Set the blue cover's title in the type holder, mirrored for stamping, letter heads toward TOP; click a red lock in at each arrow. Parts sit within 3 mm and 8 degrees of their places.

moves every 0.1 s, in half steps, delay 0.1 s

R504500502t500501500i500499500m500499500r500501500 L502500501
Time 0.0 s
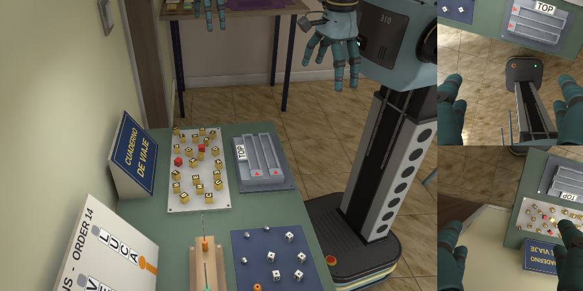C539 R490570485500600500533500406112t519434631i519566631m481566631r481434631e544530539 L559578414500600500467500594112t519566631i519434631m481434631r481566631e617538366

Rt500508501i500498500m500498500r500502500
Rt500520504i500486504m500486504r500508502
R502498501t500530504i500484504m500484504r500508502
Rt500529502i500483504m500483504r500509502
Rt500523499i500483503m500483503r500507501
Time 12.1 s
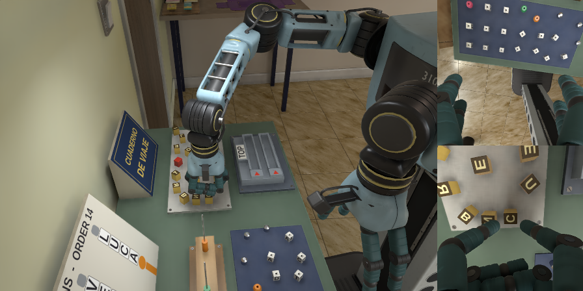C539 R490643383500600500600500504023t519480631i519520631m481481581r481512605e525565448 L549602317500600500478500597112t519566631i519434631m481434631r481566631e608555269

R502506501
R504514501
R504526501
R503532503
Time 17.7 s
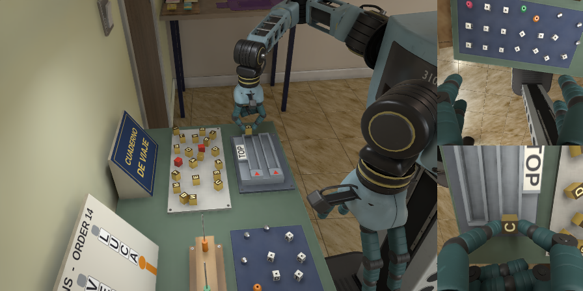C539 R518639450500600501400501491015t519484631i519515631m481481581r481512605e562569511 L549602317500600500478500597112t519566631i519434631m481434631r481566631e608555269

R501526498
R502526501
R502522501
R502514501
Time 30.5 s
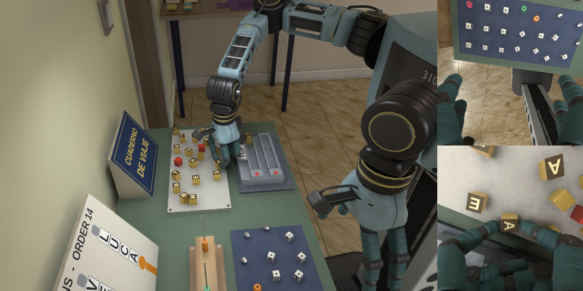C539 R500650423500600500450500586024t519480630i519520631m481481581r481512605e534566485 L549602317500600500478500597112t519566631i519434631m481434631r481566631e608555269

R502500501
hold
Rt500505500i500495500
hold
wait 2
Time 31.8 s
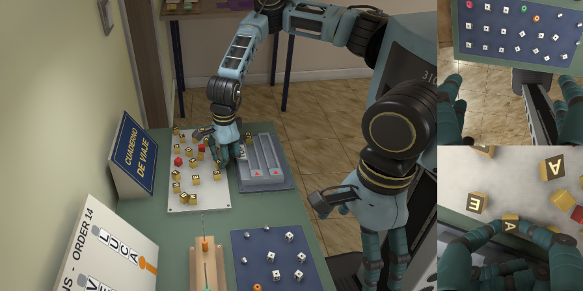C539 R500649422500600500450500586015t519485632i519516632m481481581r481512605e534567485 L549602317500600500478500597112t519566631i519434631m481434631r481566631e608555269

hold
hold
hold
R504488501500498500500
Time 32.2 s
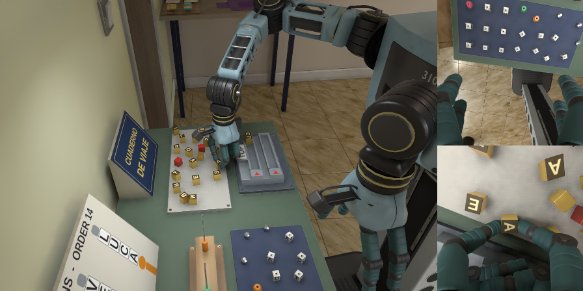C539 R500650423500600500450500586015t519484631i519515631m481481581r481512605e534567485 L549602317500600500478500597112t519566631i519434631m481434631r481566631e608555269

R507474506500492500500
R520456523500468500500
R538444541500438500500
R556442558500408500500
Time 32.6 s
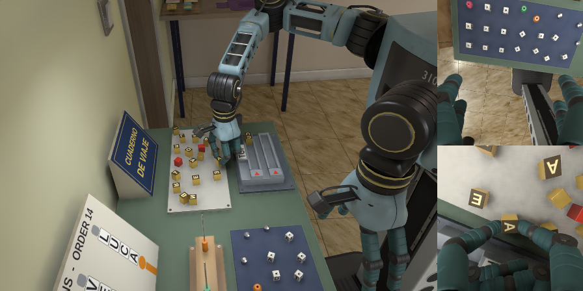C539 R502645425500600500441500581015t519484631i519515631m481481581r481512605e538565490 L549602317500600500478500597112t519566631i519434631m481434631r481566631e608555269

R567448568500388500500
R569466571501380498500e571502571
R566486566501382498500e568510560
R552498549501406498500
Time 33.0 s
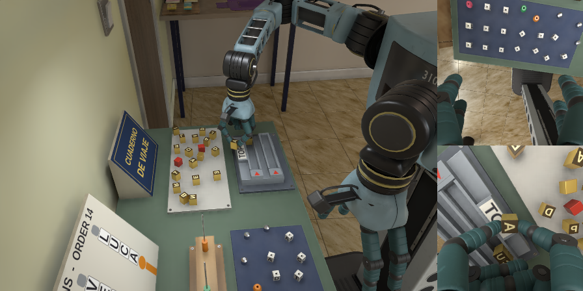C539 R513637436499600499404499528015t519484631i519515631m481481581r481512605e550565503 L549602317500600500478500597112t519566631i519434631m481434631r481566631e608555269

R536504532501436498500
R520502516501466498500
hold
hold
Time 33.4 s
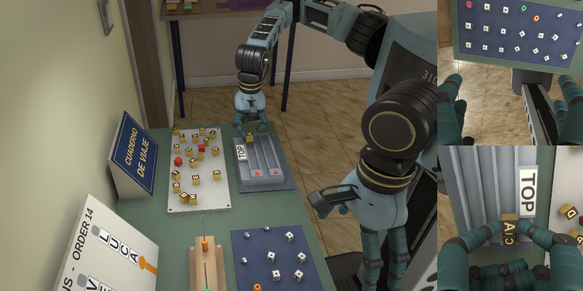C539 R519637441500600499400500491015t519484631i519515631m481481581r481512605e555567507 L549602317500600500478500597112t519566631i519434631m481434631r481566631e608555269

hold
R502506501
R501514502500502500500
R501522502
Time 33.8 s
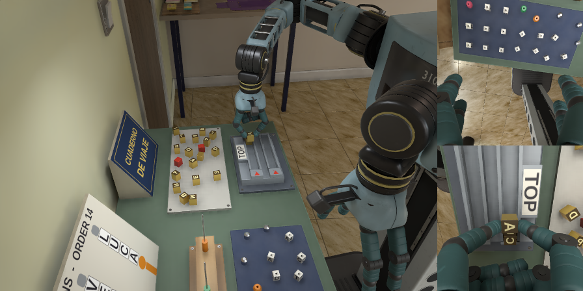C539 R519638441500600500400500491015t519484631i519515631m481481581r481512605e555567507 L549602317500600500478500597112t519566631i519434631m481434631r481566631e608555269

R501526504
R501524502
R501520502
R502512501
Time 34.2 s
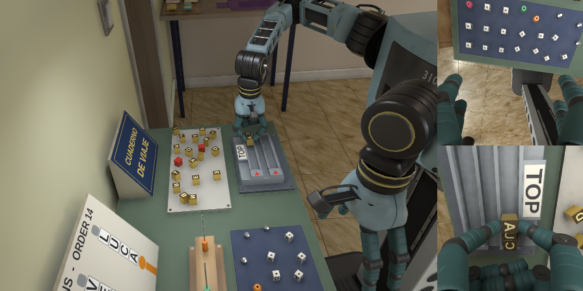C539 R518642442500600500400500491015t519484631i519515631m481481581r481512605e555568507 L549602317500600500478500597112t519566631i519434631m481434631r481566631e608555269

hold
hold
hold
Rt500496500i500504500
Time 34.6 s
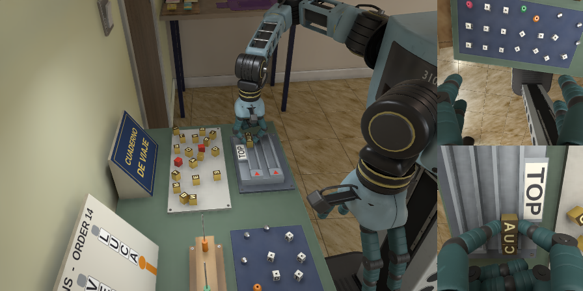C539 R518644442500600500400500491015t519484631i519515631m481481581r481512605e554568507 L549602317500600500478500597112t519566631i519434631m481434631r481566631e608555269

Rt500494500i500506500
Rt500492500i500508500
Rt500496500i500504500
Rt500501500i500500499
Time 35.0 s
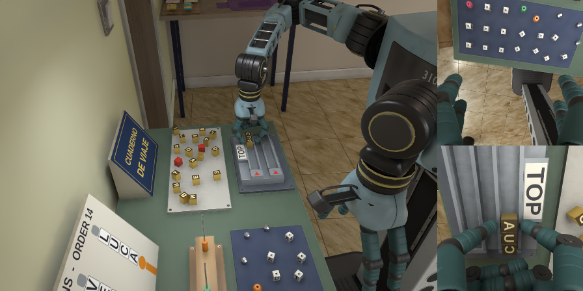C539 R518644442500600499400500491029t519477631i519522631m481481581r481512605e554568507 L549602317500600500478500597112t519566631i519434631m481434631r481566631e608555269

Rt500503500i500498500
hold
Rt500502500
hold
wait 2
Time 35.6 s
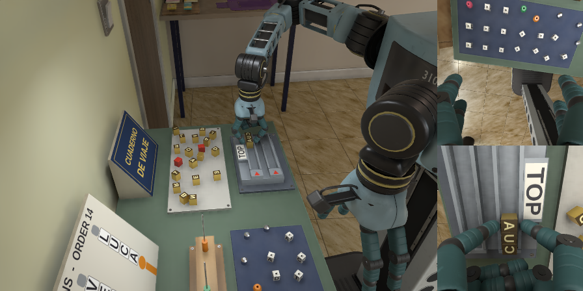C539 R518644442500600499400500491023t519481631i519520631m481481581r481512605e554568507 L549602317500600500478500597112t519566631i519434631m481434631r481566631e608555269

R502490501
R499478502
R491466508
R476462518500502500500
R445468538500506500500
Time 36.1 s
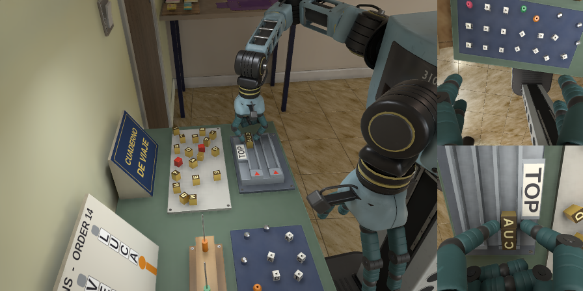C539 R517640443500600499400500491023t519481631i519520631m481481581r481512605e556567507 L549602317500600500478500597112t519566631i519434631m481434631r481566631e608555269

R416482556502510501500
R395494571502512501500
R388504575502512501500e476490482
R385520576502512501500
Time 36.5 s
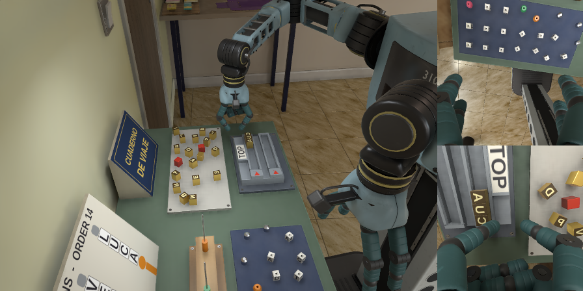C539 R503637452501600500400501497023t519481631i519520631m481481581r481512605e554567506 L549602317500600500478500597112t519566631i519434631m481434631r481566631e608555269

R391534572501512502500
R416540558501510502500
R444536540
R473524521
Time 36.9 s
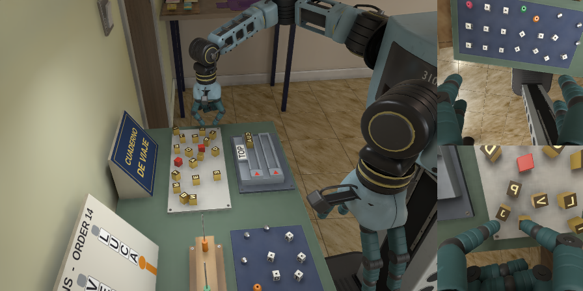C539 R485642464501600500400501504023t519481631i519520631m481481581r481512605e548567501 L549602317500600500478500597112t519566631i519434631m481434631r481566631e608555269

hold
hold
hold
hold
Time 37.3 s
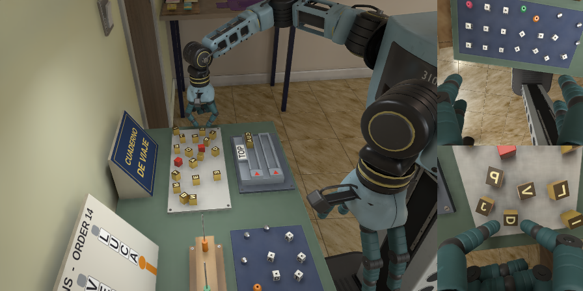C539 R483645466501600500400501504023t519481631i519520631m481481581r481512605e547567501 L549602317500600500478500597112t519566631i519434631m481434631r481566631e608555269

R500510500500502500500
R502520501
R502526501
R502524501
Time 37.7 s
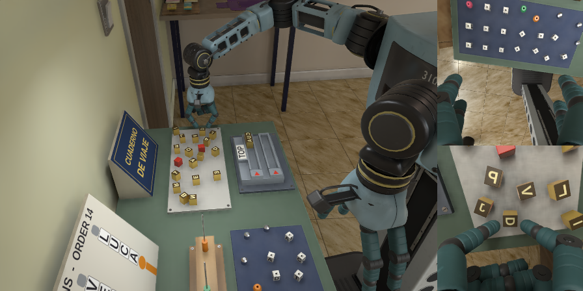C539 R482647466501600500400501505023t519481631i519520631m481481581r481512605e546568500 L549602317500600500478500597112t519566631i519434631m481434631r481566631e608555269

R502516499
hold
hold
hold
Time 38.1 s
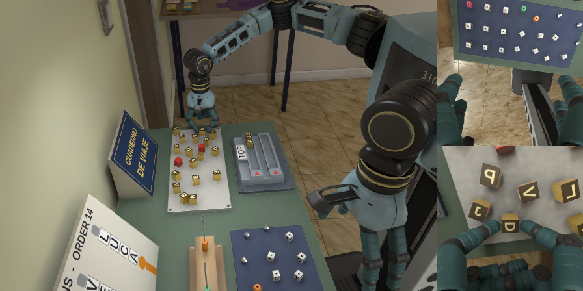C539 R483650466501600500400501505023t519481631i519520631m481481581r481512605e546569500 L549602317500600500478500597112t519566631i519434631m481434631r481566631e608555269

R502498501t500504500i500495499
Ri500495499
Ri500496500
hold
Rt500503501i500496500
Rt500504501i500495500
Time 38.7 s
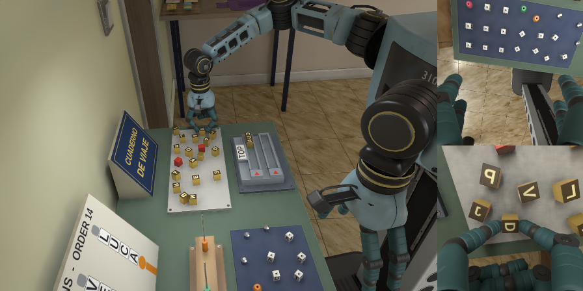C539 R483650466501600500400501505017t519484631i519517631m481481581r481512605e546569500 L549602317500600500478500597112t519566631i519434631m481434631r481566631e608555269

Ri500494499
Rt500505499i500493498
Rt500505498i500492497
Rt500505497i500491497
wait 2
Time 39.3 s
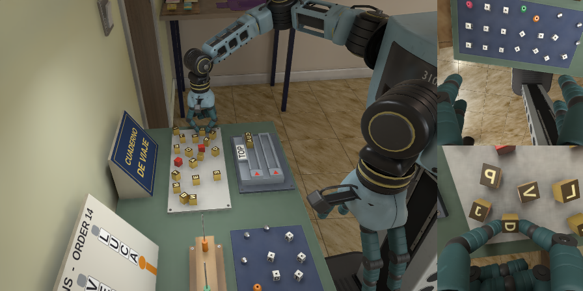C539 R482650466501600500400501505015t519485631i519516632m481481581r481512605e546569500 L549602317500600500478500597112t519566631i519434631m481434631r481566631e608555269

hold
R504488499499502502500
R507474496499510502500
R523456486500538500500
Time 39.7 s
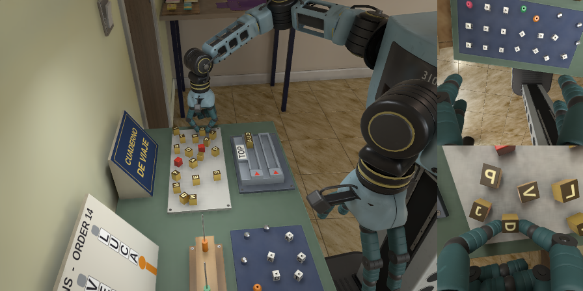C539 R483648465500600500400500507015t519485631i519516632m481481581r481512605e547568501 L549602317500600500478500597112t519566631i519434631m481434631r481566631e608555269

R543442473500570500500
R563438458500604500500e527482521
R574442449500626500500e529482521
R578460440501638498500
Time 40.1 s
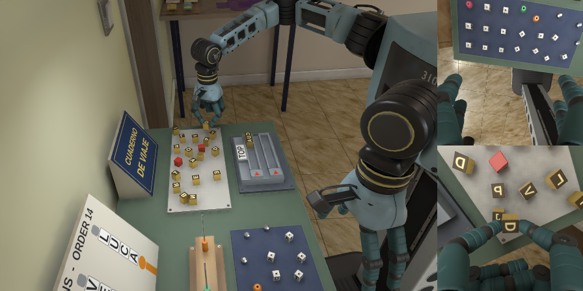C539 R492638459499600500417499556015t519485631i519516632m481481581r481512605e552566504 L549602318500600500478500597112t519566631i519434631m481434631r481566631e608555269

R578478436501642498500
R574492434501642498500
R569496431500642500500
R562498431498642499500e485488487
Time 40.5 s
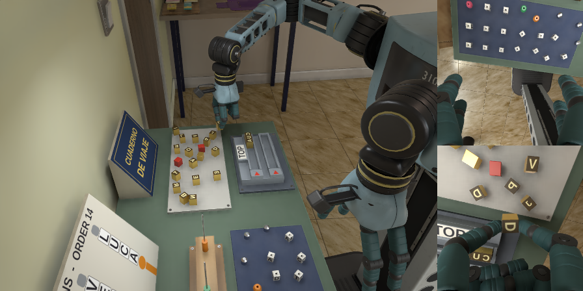C539 R504636448499600501488499599015t519485631i519516632m481481581r481512605e553565505 L549602317500600500478500597112t519566631i519434631m481434631r481566631e608555269

R560500432498642499500
R554500433498642499500
R551500436501642498500
R546502438501642498500
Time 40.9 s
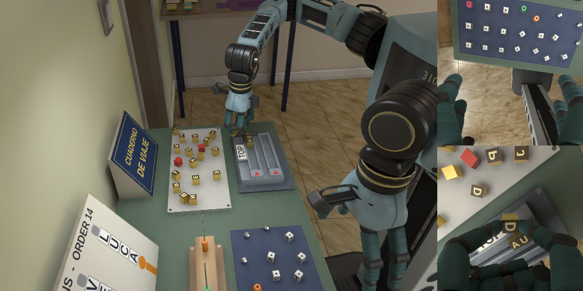C539 R514636436500600500567500574015t519485631i519516632m481481581r481512605e549563502 L549602317500600500478500597112t519566631i519434631m481434631r481566631e608555269

R541506446498634499500
R531510459498606499500e478492477
R522510475498572499500
R512506489500538500500
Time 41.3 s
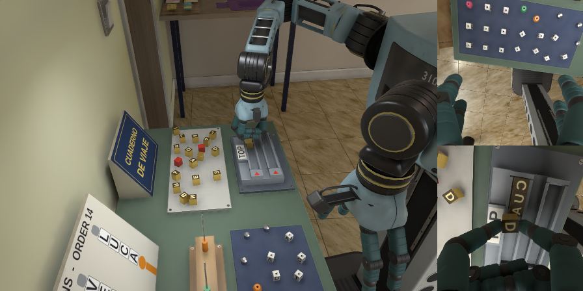C539 R519637428500600500599500516015t519485631i519516632m481481581r481512605e545562498 L549602317500600500478500597112t519566631i519434631m481434631r481566631e608555269

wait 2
R502498501
hold
R502500501
R502506501
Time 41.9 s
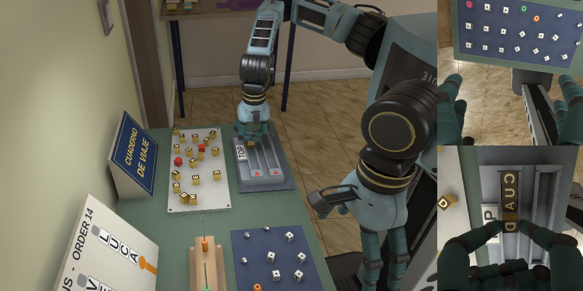C539 R520638428500600500600500509015t519485631i519516632m481481581r481512605e544562497 L549602317500600500478500597112t519566631i519434631m481434631r481566631e608555269

R502512499
R502520501500502500500
R501524502
R501522504
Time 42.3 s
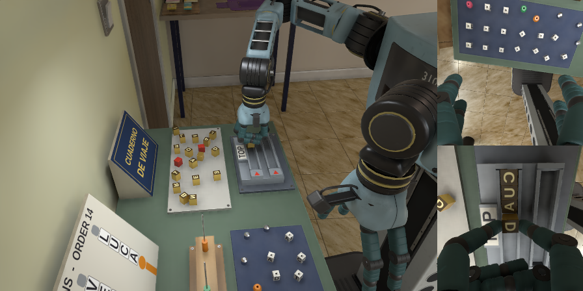C539 R520641428500600500600500508015t519485631i519516632m481481581r481512605e544563497 L549602317500600500478500597112t519566631i519434631m481434631r481566631e608555269

R501518502
R502512501
hold
hold
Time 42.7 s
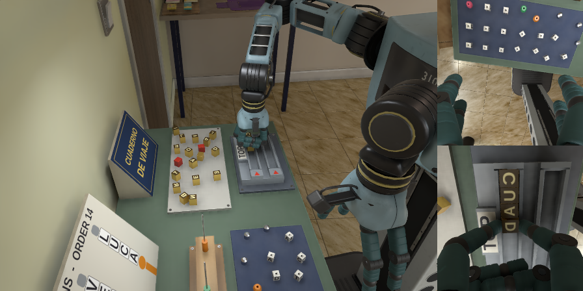C539 R520644428500600500600499508015t519485631i519516632m481481581r481512605e543564496 L549602317500600500478500597112t519566631i519434631m481434631r481566631e608555269

hold
Rt500494500i500504500
Rt500491500i500507500
Rt500488499i500509499
Rt500496500i500504500
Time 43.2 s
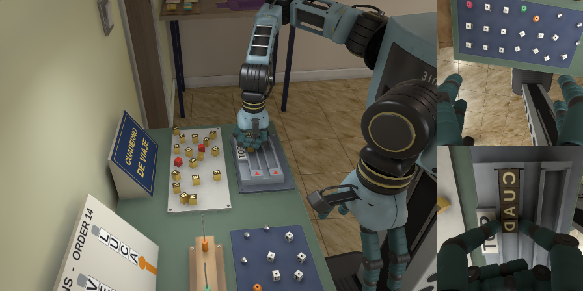C539 R520644428500600500600500508026t519478631i519520632m481481581r481512605e543564496 L549602317500600500478500597112t519566631i519434631m481434631r481566631e608555269

Rt500502500i500499499
Rt500506500i500497500
Ri500497500
hold
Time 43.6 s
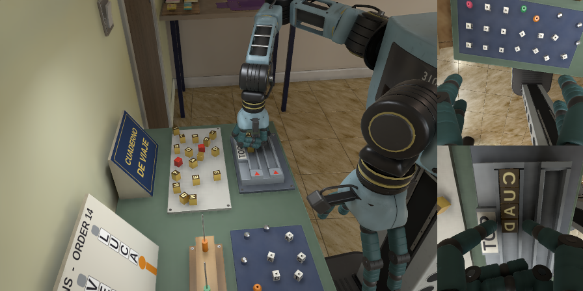C539 R520644428500600500600500508026t519479631i519521631m481481581r481512605e543564496 L549602317500600500478500597112t519566631i519434631m481434631r481566631e608555269

hold
hold
R502488501
R499478502500498500500
R491466503500486500500
